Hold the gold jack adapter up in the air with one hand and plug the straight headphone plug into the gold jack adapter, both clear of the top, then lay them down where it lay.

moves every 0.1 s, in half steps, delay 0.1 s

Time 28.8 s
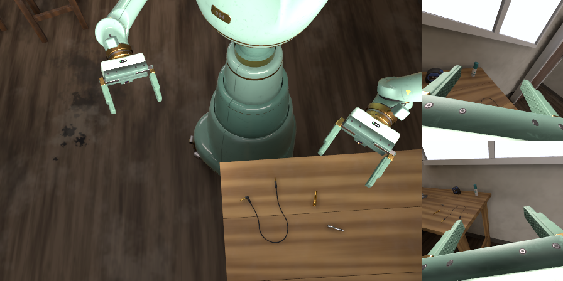C564 R441720379533519408408482464110e458694492 L560711330439511422421488560110e621640356

hold
R500504500e494502504 L500502500
R500514500e481508509 L500512500e500514500
R500526500e473520512 L500526500e498526499
R499540502e473530512 L499540502e498540499
R499550502e477536507 L500550500e499548502
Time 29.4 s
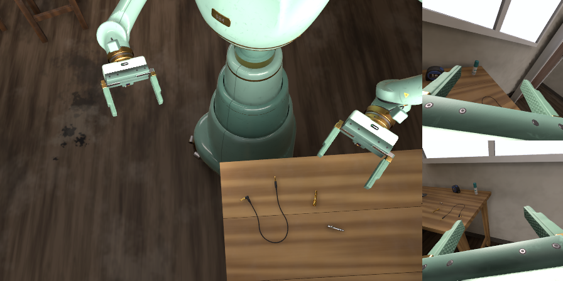C564 R441726379533519408408482464110e453698494 L560717330439511422421488560110e621645356

R500552500e480538504 L500552500e498550504
R502546501e483538503 L500546500e498546499
R502542501e487538505 L500542500e497540497
R500540500e488538503 L500540500e497540497
R500542500e488538503 L500542500e497540497
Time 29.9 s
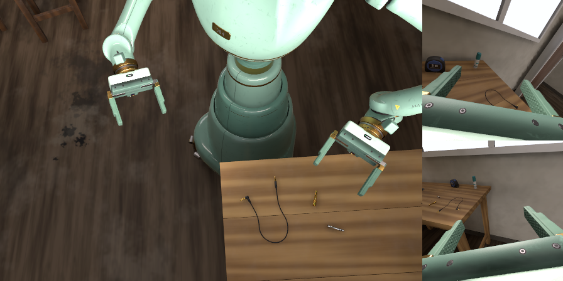C564 R441737379533519407408482464110e450706495 L560728330439511422421488560110e620655356

R500542500e488538503 L499542502e497542497
R499542502e488538503 L499542502e497540497
R499540502e489538504 L500540500e497538497
R500540500e489538504 L500540500e497538497
R500538500e488538503 L500538500e496538494
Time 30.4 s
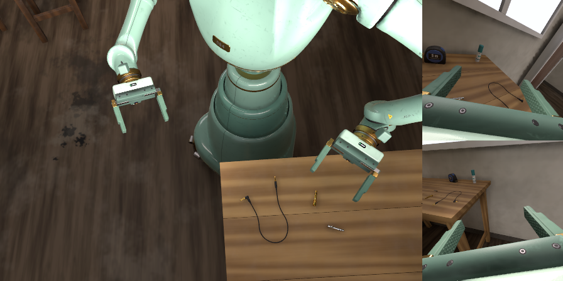C564 R441748379533519408408482464110e447716496 L560739330439511422421488560110e620666355

R500538500e488538503 L500540500e496538494
R500536500e485538504 L500538500e496538494
R500530500e481536507 L500530500e496532489
R500516500e481522507 L499516502e496518489
hold
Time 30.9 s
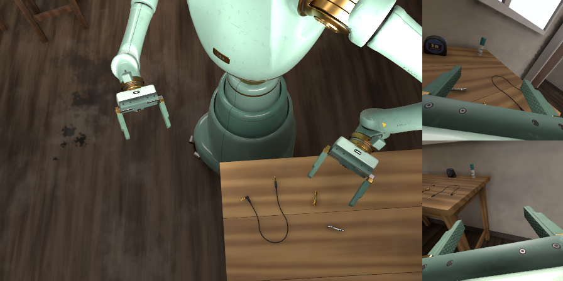C564 R441758379533520408408482464110e442727497 L560749330439512422421488560110e618677352

hold
R501500503
hold
hold
R512498497505500494495 L498502499506498496494
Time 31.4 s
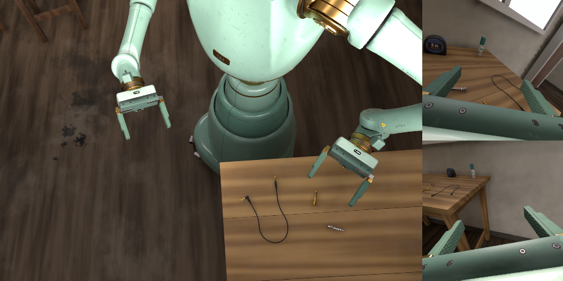C564 R441758379533519408408482464110e442727497 L560749330439511422421488560110e618677353

R528496495510502487487 L496506498515494491485
R541494492513502480500 L493512497524492486500
R549492489517502477491 L489516495530490483490
R556490488520502474500 L487518494531490481500
R560490488521502472490 L485520495530490483488
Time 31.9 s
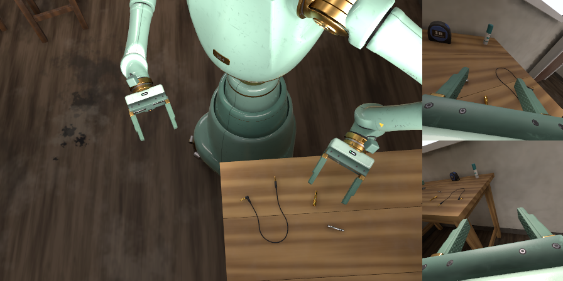C564 R452756376535525410407503464088e438726497 L558752329448535422415486551085e616671348

R562490488522504470500 L487522499524492485500
R565490487523504469491 L489520500518496488489
R566490486523502469500 L493516501513498490500
R566490486523502469490 L495514502510496493489
R563490487523504469500 L497510501510496493500
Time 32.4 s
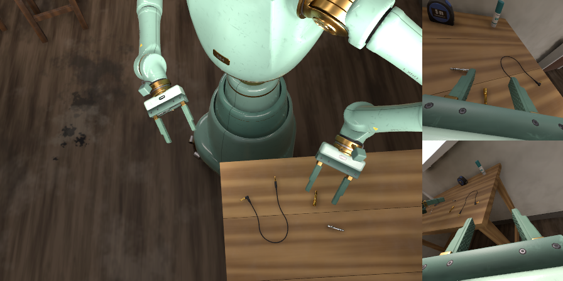C564 R469754373541532415411536471059e444729492 L555757329456552427411488545051e615670346

R563490487523504469491 L500506500512496492489
R563490487523502469500 L503506499517492486500
R559490485522502470493 L501506498523490484494
R554492487520502474500 L501506498528488482500
R549494489519502478494 L500508500531488481500
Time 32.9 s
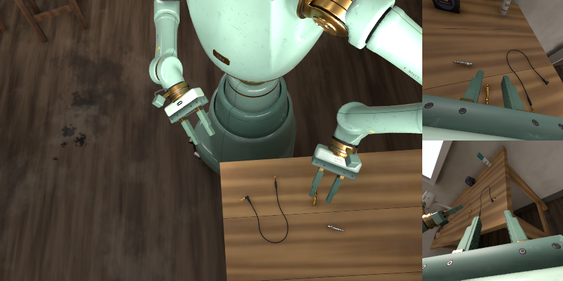C564 R483752369548536420423561482043e455732487 L555759328466566433408491538034e614667344

R543494491516502479500 L501512498531488481500
R539494491515502481497 L501514498531488481500
R536494492513502482500 L501516498530488483500
R533496491512500483500 L500518500526490485500
R529498493511500485500 L499520502517494490500
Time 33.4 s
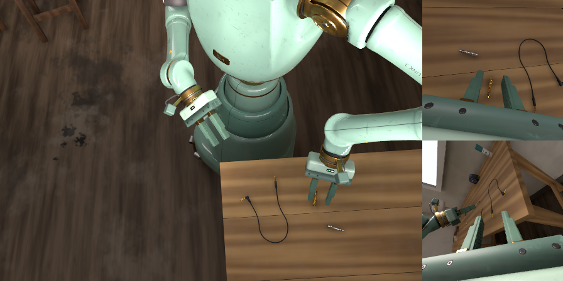C564 R495750366554537425437577493034e464734480 L555763328486587453403499526034e612664341

R525496494509500489500 L499520502509496495500
R514498498505500494500 L502514501
hold
hold
hold
L498504499501502498490
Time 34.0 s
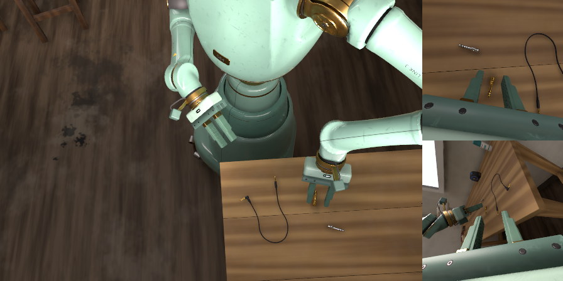C564 R498750365556538426441581497034e466734479 L555766328489589456403500524034e612666342

L496516498
L495524498500502500500
L496526498500502500500
R500498500 L498522499
L499516502
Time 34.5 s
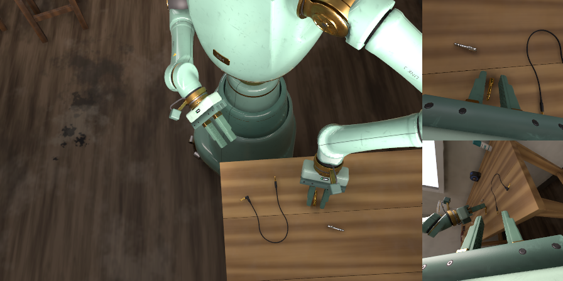C564 R498750365556538426441581497034e466734479 L554771327489589456403500526024e613673344

L500510500
hold
L500502500
hold
L500502500500500500476
hold
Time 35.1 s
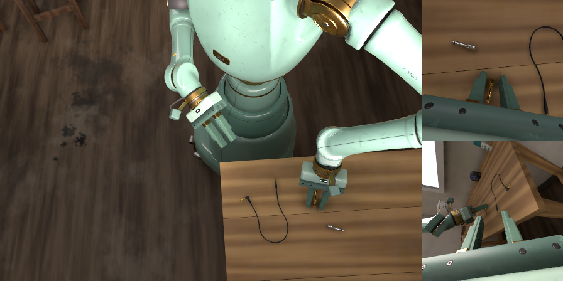C564 R498750365556537426441581497034e466734479 L554773328488589456403500526024e613674344

hold
hold
hold
hold
Re483500499
Re449498497
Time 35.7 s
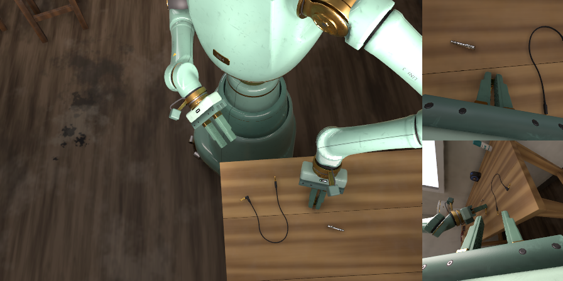C564 R498750365556538426441581497034e465734478 L554773328488589456403500526008e613674344

Re423494492
Re414488486
R501500503501500498500e418484483
R504500502502500496500e436484482 L501496503499500502500
R512500499505500494500e470492484 L496484505501498507500
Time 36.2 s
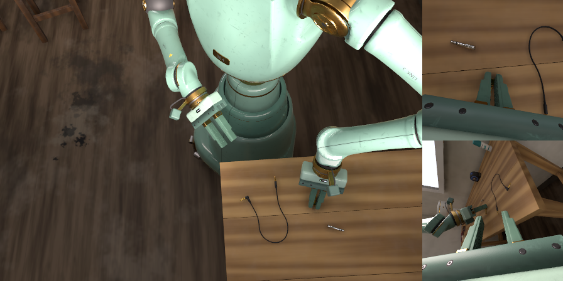C564 R499750365556538426442581497034e446731475 L554772328488589456404500526008e613673344

R518498495506500492500 L488474508502496514500
R523498493508500488500 L480470515505492524500
R526498492510502487500 L471472526506492531500
R530496492511502485500 L462476536509492535500
R533498491514502484500 L456480539513492534500
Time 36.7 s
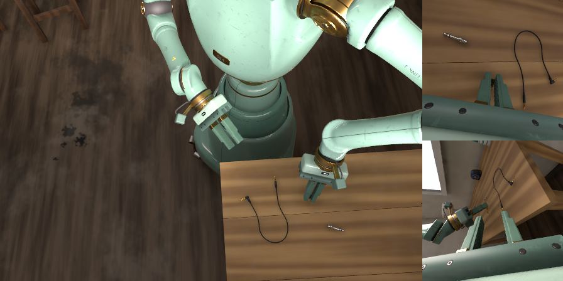C564 R505750363559537428451587505034e449732471 L548766333471587459405477520008e613666342

R535498490514502482500 L449480541519492531500
R536498488515502481500e517500477 L447480535523492528500
R536500488513502480500 L449480525523494526500
R533500486513502482500 L453480516523494526500
R531502485511502485500 L457480509523494528500
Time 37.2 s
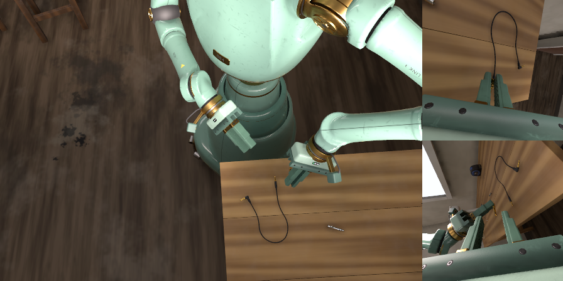C564 R514750360564535432467593517034e455732466 L535760341452583473413452506008e612665342

R526504485510500487500 L461480504519492531500
R524504486509500489500 L466484502516492529500
R522504486506502492500 L469486506512494523500
R520506485 L468486508508498517500
R517506486 L473488507504500511500
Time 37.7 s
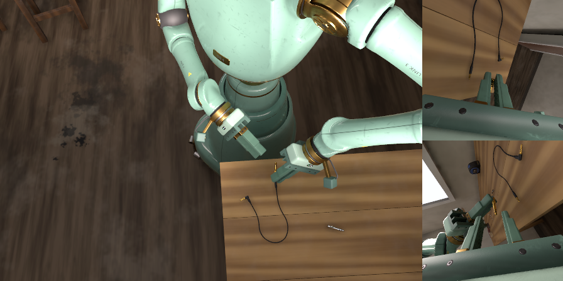C564 R520751356566534433475594523034e460732462 L527757342436575481425435494008e612664341

R510504492 L483494503
R503500497 L495498502
hold
hold
R505506494503500499484
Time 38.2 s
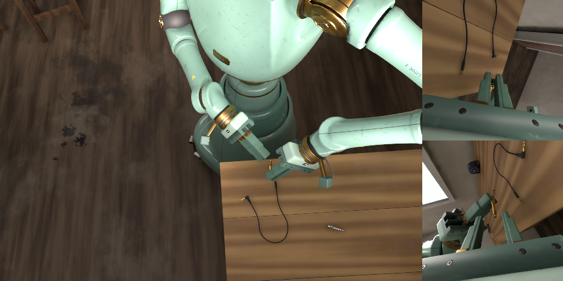C564 R522752354566534433475594523034e462732460 L524755343434573482427432494008e612666342

R510512487503500497500
R514514482
R514510484
R512508488
R509504491
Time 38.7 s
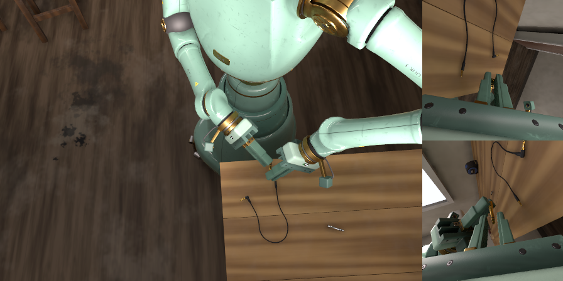C564 R525755350567534434477594524018e465731455 L524755343434573482427432494008e612666342

R504502495
hold
hold
R502500501503500499482
hold
R500498500500500500500
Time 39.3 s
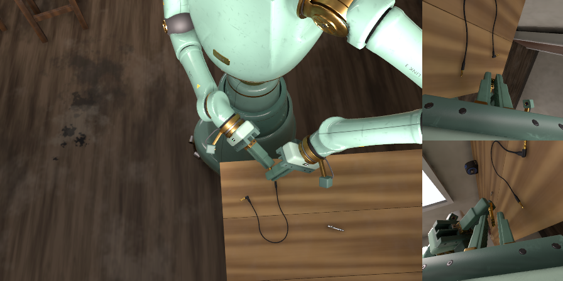C564 R526755350567534434477594525006e465731455 L524755343434573482427432494008e612666342

hold
hold
R500500500
hold
hold
L499498502500500500512
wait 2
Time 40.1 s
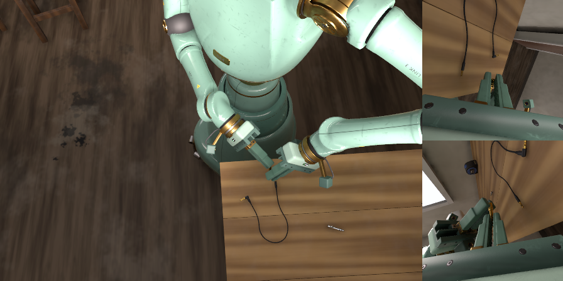C564 R525755350567534434477594525005e465731455 L524755343434573482427432494020e612666342

hold
L504494500
L512486503
R489498500 L517482501499498497503
R471494500500498504500 L517486497496498494500
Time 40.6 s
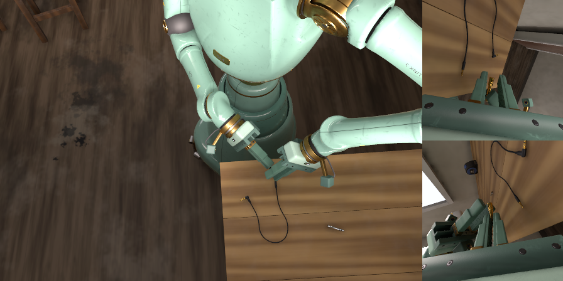C564 R525755350567534434477594525005e465731455 L526754343434573482427432494020e612662340

R454492499500494509500 L520490485490496487504
R444492499500488515500 L527494473487492479500
R442492498498486519500 L534500467484490473500
R444492499498486519500 L535512470483490470500
R446492498500484520500 L530526487481492469505
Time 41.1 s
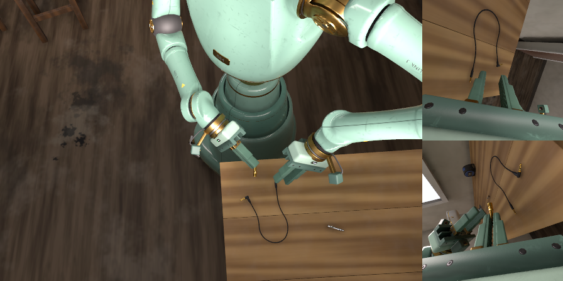C564 R512753349567542439464591522005e451728451 L532752338449580470417445496025e611659339

R446492498500484520500 L519542511481494469500
R452494498499486517500 L505546528485496469503
R465496500499490513500 L489542534491500467500
R478496499500494509500 L478530530494500464500
R487498499 L475520517497500463500
